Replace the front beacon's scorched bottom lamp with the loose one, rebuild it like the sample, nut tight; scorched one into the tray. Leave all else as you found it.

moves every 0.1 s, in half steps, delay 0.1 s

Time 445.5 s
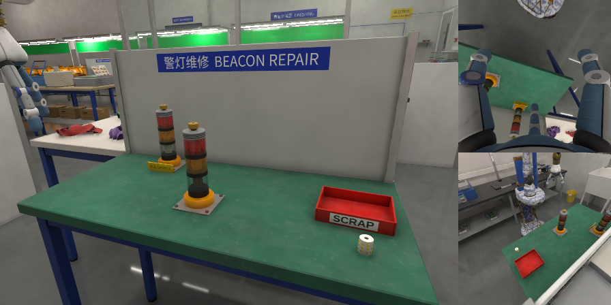C520 R404525367500600501415499553142t500418647i571541647m429541647e393449288

hold
B503499500
B510495500
B520490500
B529486501
B536483501
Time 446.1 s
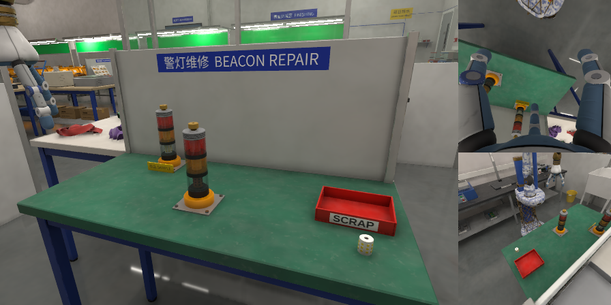C520 R410525371500600501415499553142t500418647i571541647m429541647e400449292

B541480501
B544479500
B543479500
B540481501
B535483501
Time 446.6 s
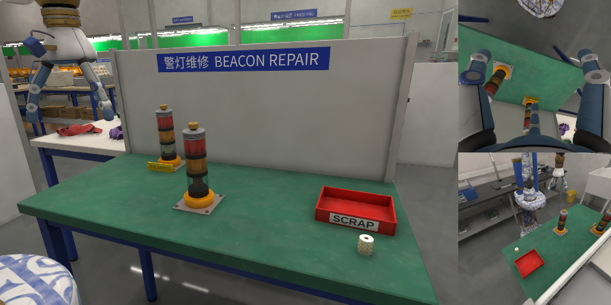C520 R429526383500600501415499553142t500418647i571541647m429541647e417449302

B527487500
B518491500
B508496500
hold
hold
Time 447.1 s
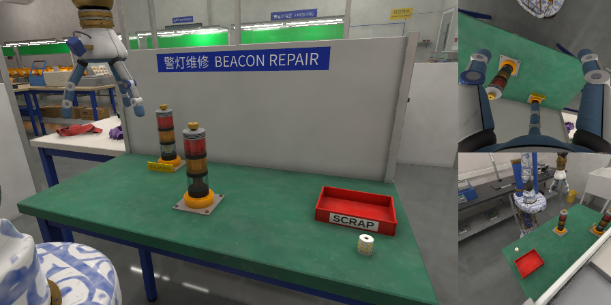C520 R439526389499600501415499552142t500418647i571541647m429541647e428449310

hold
hold
R500504500
R500516500e500516500
R500530500e500532500
R500536500e500542500
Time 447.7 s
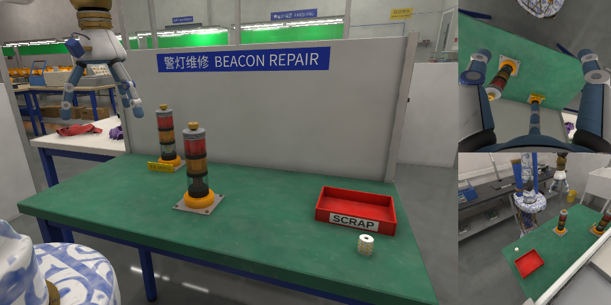C520 R438527389500600501415499553142t500418647i571541647m429541647e428450310

R500530500e500534500
Re500518500
R500504500
hold
hold
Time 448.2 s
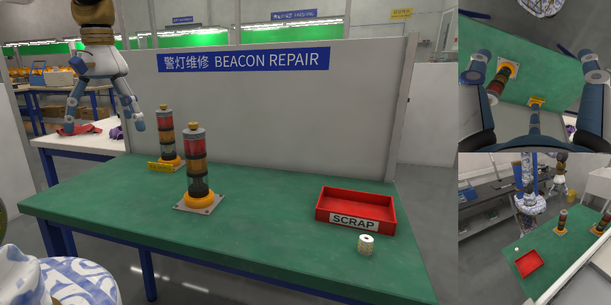C520 R438533389500600501415499552142t500418647i571541647m429541647e428457310

hold
R510498507500510500500t500505500i496498500m504498500
R520498513500520500500t500510500i491495500m509495500
R530496520500530500500t500512500i490494500m510494500
R535494524500536500500t500510500i491495500m509495500
R538492528500538500500t500507500i491495500m509495500
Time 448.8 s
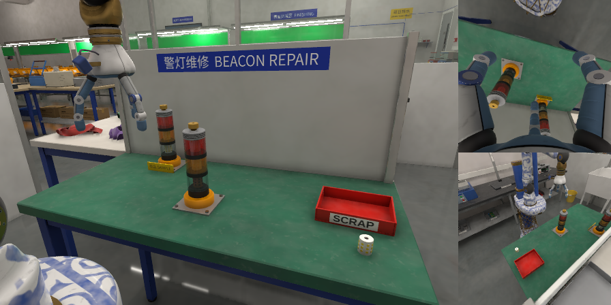C520 R443532392499600501424499566125t500429647i561535647m439535647e429457315

R538492528501538498500t500505500i491495500m509495500
R538492528501538498500t500505500i491495500m509495500
R536492527500538500500t500506500i491495500m509495500
R538492528500538500500t500507500i491495500m509495500
R539492526501538498500t500508500i497498500m503498500
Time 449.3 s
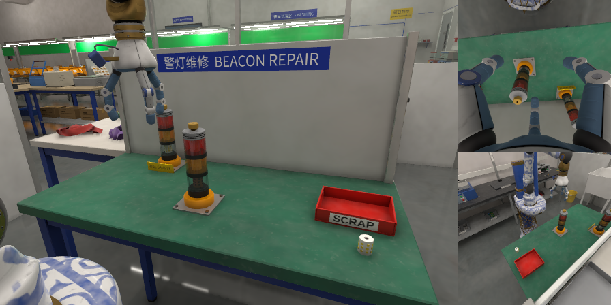C520 R452530399500600500448500586102t500438647i550529647m450529647e430458322

R536492527501538498500t500508500i497498500m503498500
R536490527501538498500t500498500
R538490528500538500500t500507500i484491498m516491498
R539492526500538500500t500499500i499499500m501499500
R539494526501538498500t500504500
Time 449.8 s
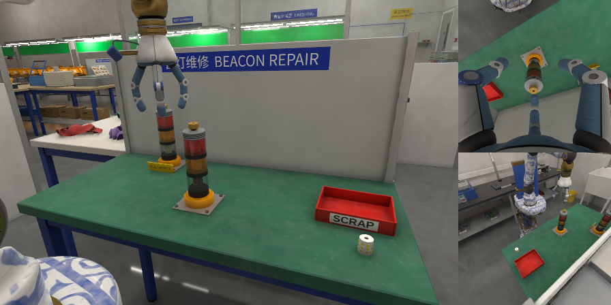C520 R461528406500600500481500598086t500444647i542525647m458524647e432461331

R538494528501538498500t500502499
R536496527502538501500
R536498527500538500500
R538502528501538498500
R535508524501536498500
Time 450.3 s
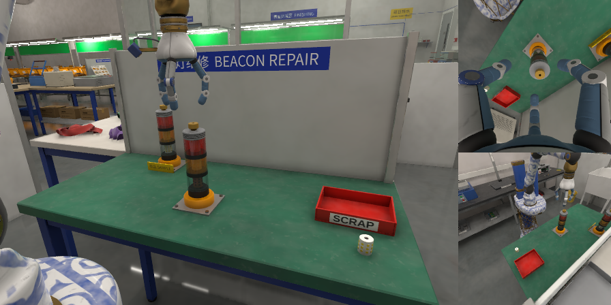C520 R471527414500600500516500599084t500450646i544525647m456525647e435465342

R527514519503532499500
R517518512502524501500
R506514505500514500500
hold
hold
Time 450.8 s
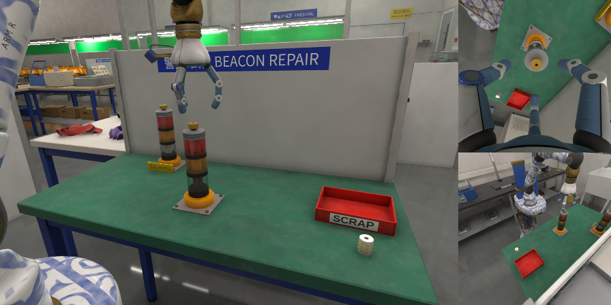C520 R477530418500600500541500591084t500450646i544525647m456525647e438469348

hold
hold
R500500500500536500500t500506501i495498500m505498500
R500500500501574498500t500512501i490495500m510495500
R497500501501596498500t500512500i490494499m510494499
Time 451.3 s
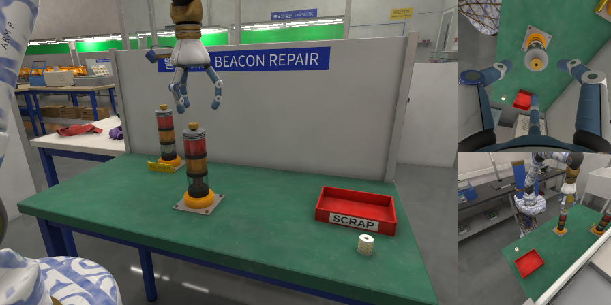C520 R477530418500600500556500583080t500452647i542524647m458524647e437469348

R497498501501600498500t500512500i490494500m510494500e482504512
R499498502500604500500t500512500i489494500m511494500
R497500501500602500500t500505499i494497499m506497499
R498500499501602498500t500518494i478487491m522487491
R498500499501604498500t500502500i497498500m503498500
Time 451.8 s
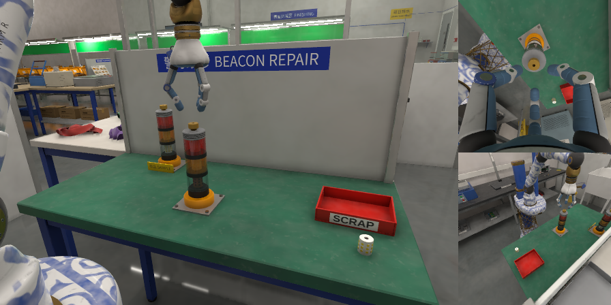C520 R477530418500600500600500507047t500469646i527516646m473516646e434470350

R497500501501604498500t500510497i489493496m511493496
R499500502501602498500t500494503i507504504m493504504
R497498501501604498500
R497498501501604498500
R497500501501598498500
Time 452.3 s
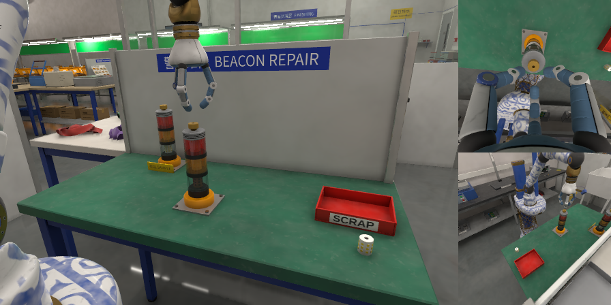C520 R476530419500600500556500417039t500472647i524514646m476514646e429471353

R497502501501588498500e481508513
R500506500500566500500
R500514500500542500500
R500522500500534500500
R498524499501536498500
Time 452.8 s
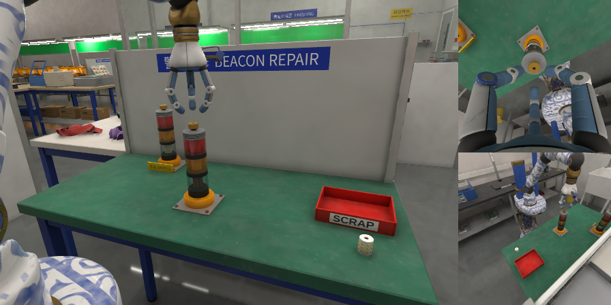C520 R476532419500600500507500400041t500471647i525514647m475514647e426473355

R498524499501540498500
R500524500500540500500
R500526500500538500500
R500524500500538500500
R500520500503536499500
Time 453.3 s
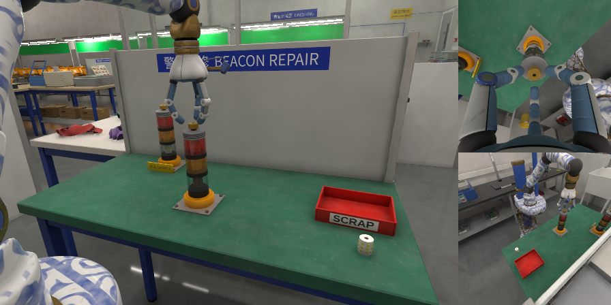C520 R476539419500600499472500404041t500471647i525514647m475514647e424474357

R501518498501530498500
R500512500500516500500
hold
R500500500500500500500
R500498500
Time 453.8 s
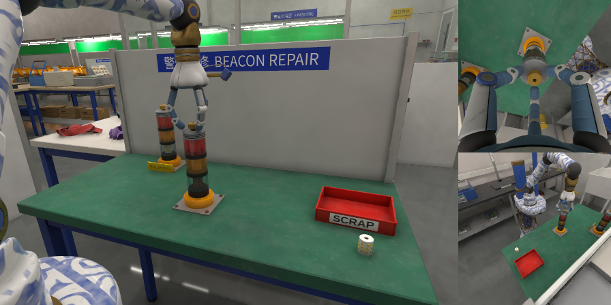C520 R476542419500600500455500411041t500471647i525514647m475514647e422475358

hold
hold
Rt500503500i498499500m502499500
Rt500505500i496498500m504498500
Rt500505500
Rt500505500i496497500m504498500
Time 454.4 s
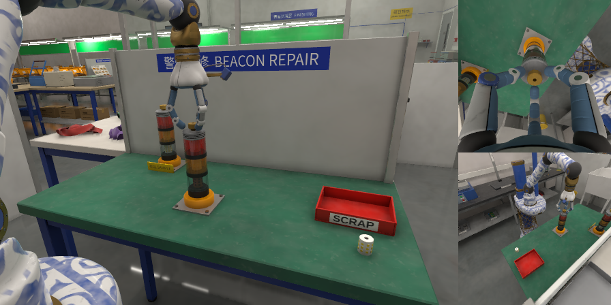C520 R476542419500600500455500410035t500475647i523513647m477513647e422475358

Rt500505500i496497500m504497500
Rt500505500i496497500m504497500
Rt500505500i495498500m504497500
Rt500501500i495498500m505498500
Ri499500500m502499500
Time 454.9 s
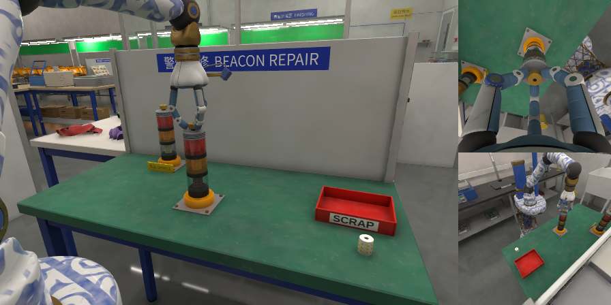C520 R476542419500600500455500410024t500480647i518510647m482510647e422475358

Rt500509496i491494495m509495495
Rt500516493i483490490m517490490
Rt500516493i482490490
hold
R498498499500494500500i484490491
R498498499500486500500
R498500499500482500500t500515493i483489490m518491490
R498500499500482500500t500517491i481487488m520489488
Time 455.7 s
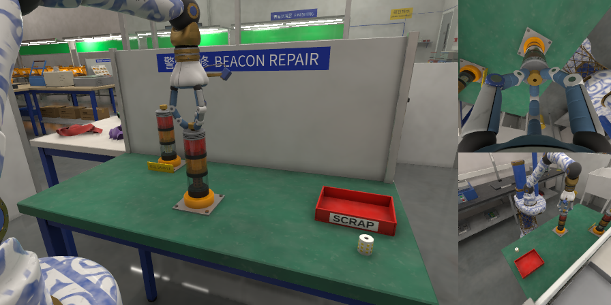C520 R476542419500600500460500409021t500482647i516510646m484509646e423475358

R501498498500480500500t500519490i478486486m522488486
R501498498499480502500t500520490i477486485m522487486
R501498498500480500500
R500498500500478500500
R498498499500476500500t500517491i480487488m520489488
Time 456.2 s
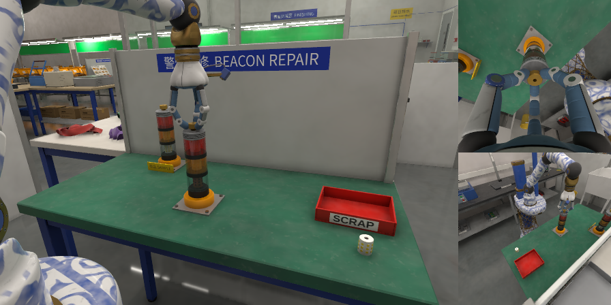C520 R476542419500600500476500403020t500482646i516509646m484509646e424474357

R500498500500474500500t500518490i478486486m521488486
R501498498500470500500t500514493i484490491m516491491
R501500498500468500500
R500500500499466502500
R500498500499464502500
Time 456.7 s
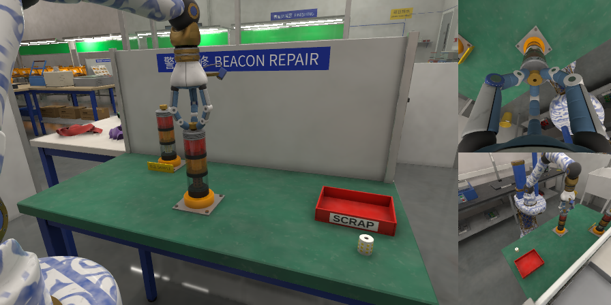C520 R476542419500600500501500400020t500482646i516509646m484509646e425473356

R500500500500458500500
R498500499500460500500
R501498498500474500500
hold
hold
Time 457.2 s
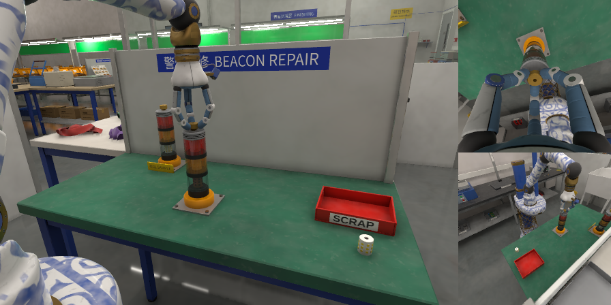C520 R476542419500600500533500405021t500482646i516509646m484509646e427472355

R500500500499462502500t500513494i485490491m515491492
R500500500499422502500t500512494i486490492m514492492e509498495
R500500500499402502500
R500500500500396500500t500513494i485490492m515491492
R500500500500392500500t500514494i484489491m516490491
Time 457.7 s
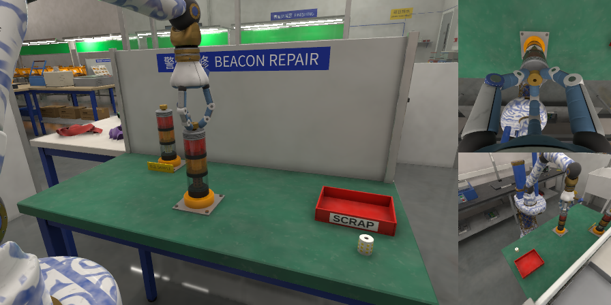C520 R476542419500600500578500437021t500482646i516509646m484509646e430471353

R500500500499392502500i484489490
R500500500499394502500
R500500500499392502500i484489491
R500500500499392502500
R500500500499392502500
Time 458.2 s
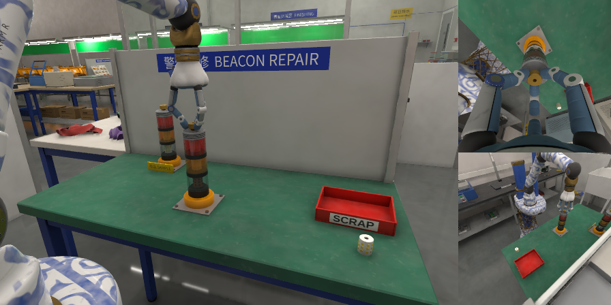C520 R476542419500600500598500520021t500482646i516509646m484509646e433470350

R500500500500392500500
R500500500500390500500
R500500500499392502500i485490492
R500500500499392502500e508500497
R500500500500392500500
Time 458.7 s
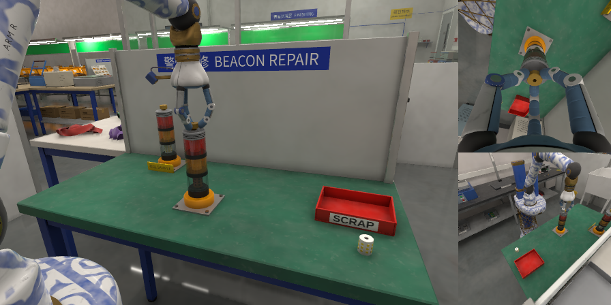C520 R476542419500600500538500593021t500482647i516509646m484509646e438469348

R497500501500392500500
R500500500499390502500
R500500500499394502500
R498500499500394500500
R497502501500390500500t500514494i486489492m516492492
